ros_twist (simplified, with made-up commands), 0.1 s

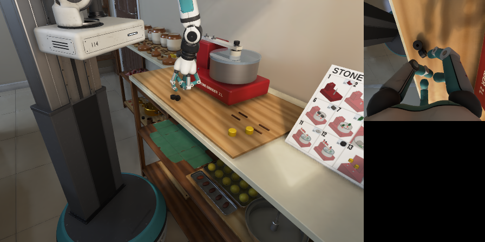R 276 302 921, -24 2 -97, 97 -9 -24, 32, tips 0 18 123, 23 -7 147, 16 22 109, -16 21 108, -23 -8 147. Base. Camera 755 -560 1347, -41 75 -53, 88 48 0

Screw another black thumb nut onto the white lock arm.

twist: {linear: {x: -0.037, y: -0.022, z: -0.099}, angular: {x: 0.00, y: 0.00, z: 0.00}}
gripper: {position: 0.032}
thumb: {thumb_x: 0.000, thumb_y: 0.000, thumb_z: 0.000}
index: {index_x: 0.000, index_y: 0.000, index_z: 0.000}
middle: {middle_x: 0.000, middle_y: 0.000, middle_z: 0.000}
ring: {ring_x: 0.000, ring_y: 0.000, ring_z: 0.000}
little: {little_x: 0.000, little_y: 0.000, little_z: 0.000}
cmd_vel: {linear: {x: 0.000, y: 0.000}, angular: {z: 0.00}}
